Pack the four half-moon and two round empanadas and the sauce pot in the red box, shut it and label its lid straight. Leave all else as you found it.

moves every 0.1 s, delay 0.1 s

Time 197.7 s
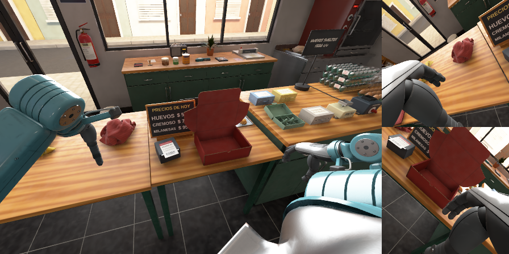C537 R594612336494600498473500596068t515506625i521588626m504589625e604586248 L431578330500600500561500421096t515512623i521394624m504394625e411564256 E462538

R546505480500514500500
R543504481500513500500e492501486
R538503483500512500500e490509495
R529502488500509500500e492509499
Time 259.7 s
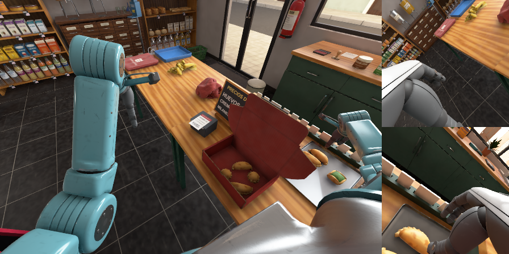C545 R664641364501600501593499537050t515514625i521579626m504579626e610580289 L454576344500600500543500410096t515512623i521394624m504394625e450578272 E474546

hold
hold
hold
R500501500 L500501500
R500505500e499507499 L500506500e500506500
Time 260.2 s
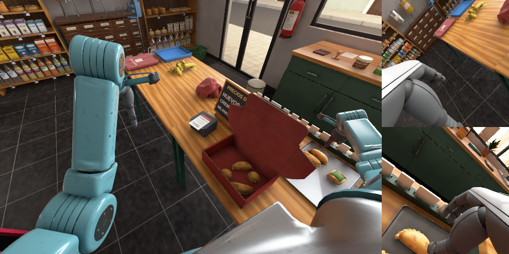C545 R665641365502600501593498537050t515514625i521579626m504579626e609579290 L454576344500600500543500410096t515512623i521394624m504394625e450578272 E474546

R500514500e496519500 L500514500e499514501
R500521500e493528501 L499521501e499522502
R500523501e492530502 L499523501e499524502
R500522500e493529502 L500522500e499523502
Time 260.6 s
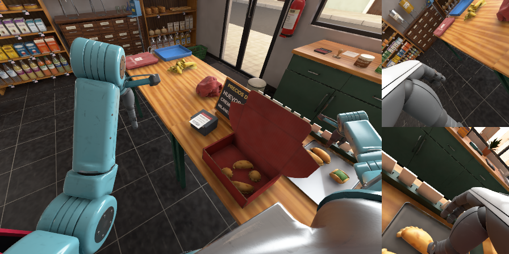C545 R665642364502600501593498537050t515514625i521579626m504579626e608581290 L454577343500600500543500410096t515512623i521394624m504394625e450579272 E474546

R500517500e494526501 L501516499e499519503
R500508500e494518501 L500507499
Re496507501
hold
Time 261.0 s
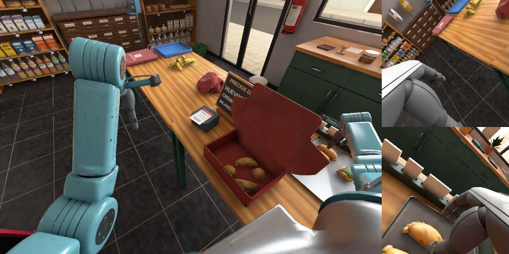C545 R666641362502600501593498537050t515514625i521579626m504579626e606584289 L455575341500600500543500410096t515512623i521394624m504394625e451579271 E474546

hold
hold
R500510501500499499500i500501500m500501500
R501519502501497499500t500497500i500503500m500504500
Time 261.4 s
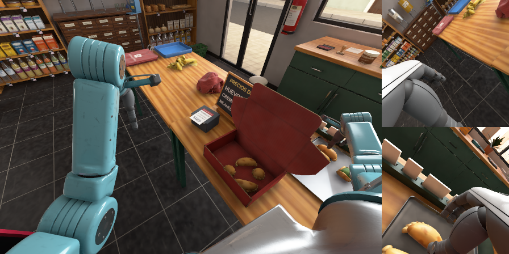C545 R666641362502600501593498537050t515514625i521579626m504579626e606584289 L455575341500600500543500410096t515512623i521394624m504394625e451579271 E474546

R501523501
R501522501500499500500
R500520500
R500516500
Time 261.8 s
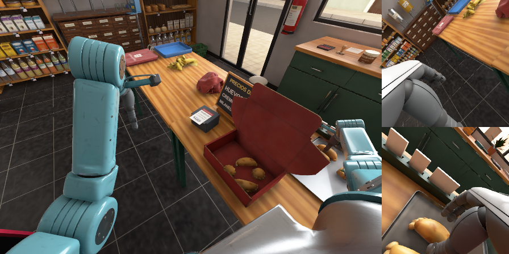C545 R666650363502600501592497539055t515511625i521582626m504582625e603585293 L455576341500600500543500410096t515512623i521394624m504394625e451579271 E474546

R500509500
hold
hold
Rt501504500i500497500m501497500
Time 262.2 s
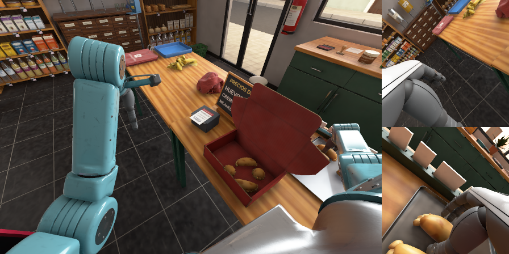C545 R666654363502600501592497539056t514511625i521582626m504583625e602584296 L455576341500600500543500410096t515512623i521394624m504394625e451579271 E474546

R500501500t501506500i500495500m501495500
Ri500495500m500495500
Ri500495500m500495500
Rt500505500i500495500m500495500
Ri500494500m500495500
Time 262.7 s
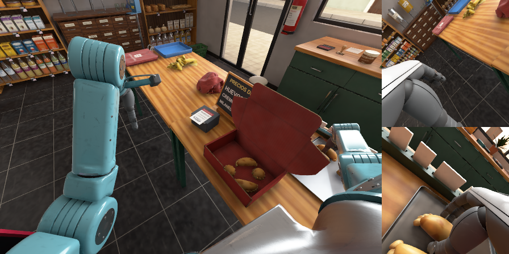C545 R666654363502600501592497539047t515514625i521576626m504577626e602584296 L455576341500600500543500410096t515512623i521394624m504394625e451579271 E474546

Rt500505500i500494500m500495500
R500501499t500501500i500494500m500495500
Ri500499500m500499500
Rt500507499i499497499m500499499
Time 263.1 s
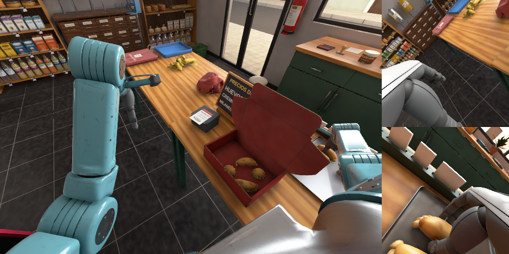C545 R666654363502600501592497539040t515516625i522571626m504572626e602584296 L455576341500600500543500410096t515512623i521394624m504394625e451579271 E474546

Rt501512498i499494498m500498499
Rt501515498i499491498m500496499
R500500500t501514498m500496499 L501499500
R500495500t501514498i500490498m500494499e499495500 L501494500e501494499
R500487500e499486501 L501486500e501485498
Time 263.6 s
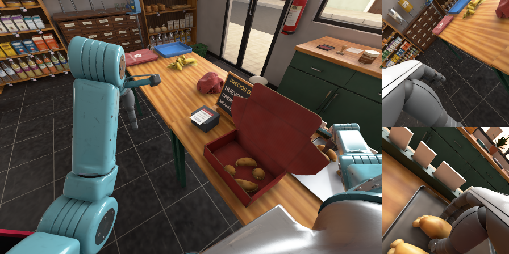C545 R666654363502600501592497539037t515519624i521570625m504571625e602584295 L455575341500600500543500410096t515512623i521394624m504394625e451579271 E474546

R500479501t500514497i500490498m500494498e500479500 L500479500e501478498
R500476500m500494498e500480498 L499477499e501477499
R500477500e500481498 L500479500e501478498
R500483500e498479502 L500484501e500481497
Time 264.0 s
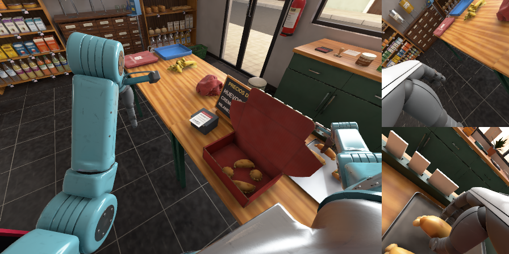C545 R665653364502600501592497539032t515521624i521567625m504570625e602584297 L454574342500600500543500410096t515512623i521394624m504394625e450578272 E474546

R500491500e498483505 Le500489496
Re498492503
hold
L500499500
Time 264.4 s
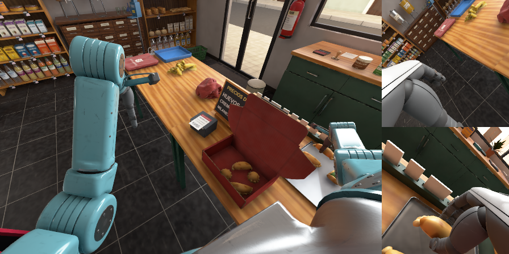C545 R665654365502600501592497539032t515521624i521567625m504570625e600583299 L453576344500600500543500410096t515512623i521394624m504394625e450579272 E474546

hold
hold
R498497493501497500500
R495495484502493501500
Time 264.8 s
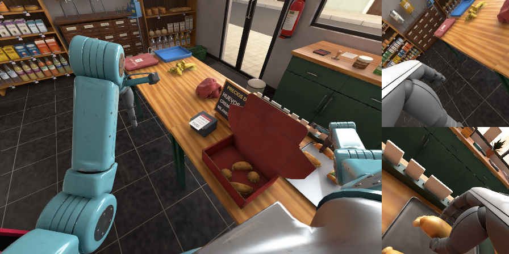C545 R665654365502600501592497539032t515521624i521567625m504570625e600583299 L453576344500600500543500410096t515512623i521394624m504394625e450578272 E474546

R489497470502489503500
R484499460503485503500
R479502453503483503500
R476503450503483503500
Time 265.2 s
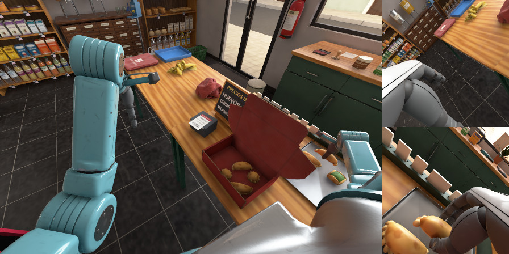C545 R660653354499600505585498553032t515521624i521567625m504570625e603593276 L453576344500600500543500410096t515512623i521394624m504394625e450578272 E474546

R472503451502483502500
R469503453502484502500
R466504455501486501500
R463504457501488500500
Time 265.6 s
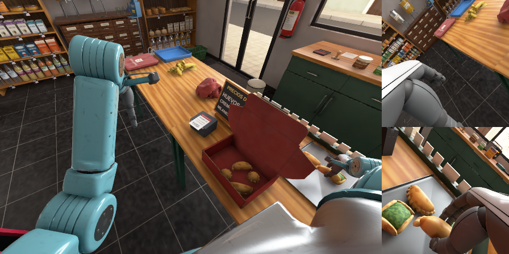C545 R648654333495600507569498572032t515521624i521567625m504570625e602596248 L453576344500600500543500410096t515512623i521394624m504394625e450578272 E474546

R460504459501489499500
R458503461501489499500
R456502464501490499500
R455500466501491499500
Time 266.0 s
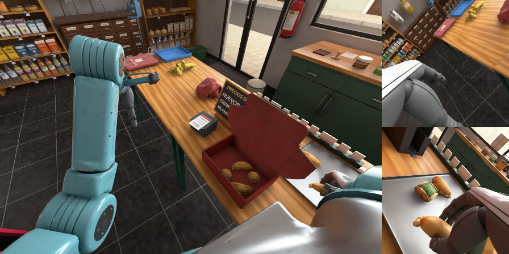C545 R632655315496600508556495583032t515521624i521567625m504570625e594593226 L453576344500600500543500410096t515512623i521394624m504394625e450578272 E474546

R453497469501491499500
R451494473500491499500e477484467
R449490481499492500500e487480473
R448486490499493502500e497480481
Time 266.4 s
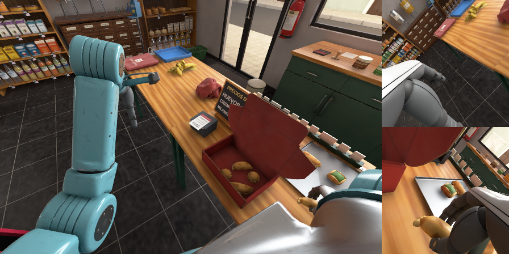C545 R612654302498600509544493589032t515521624i521567625m504570625e582588209 L454576344500600500543500410096t515512623i521394624m504394625e450578272 E474546

R449483502499494503500e506486491
R451481513499495503500e508498503
R453482523498496502500e502515514
R455485530498497502500e496530525
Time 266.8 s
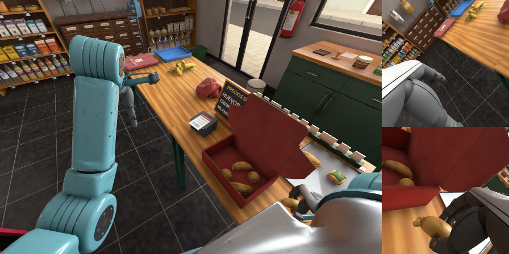C545 R590647302495600507536495593032t515521624i521567625m504570625e582583205 L453576344500600500543500410096t515512623i521394624m504394625e450578272 E474546

R457489536499497501500e503533536
R458493538499497500500e515530546
R460496540499498499500e519526555
R461498541499498499500e506528558
